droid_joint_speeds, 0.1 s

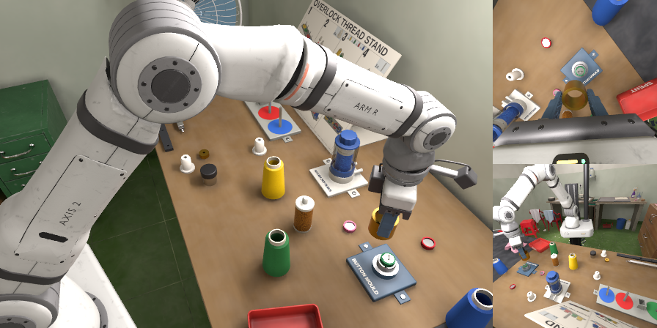R joints 22 36 85 1 59 35, 618 -226 142, 0 1 -100, -84 -54 -1, 47. Torso joints 472. Camera 166 -416 701, 43 58 -69, 78 -62 -4

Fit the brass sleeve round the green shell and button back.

[0.14, 0.19, -0.03, 0.00, -0.16, -0.14, 0.63, 0.001]
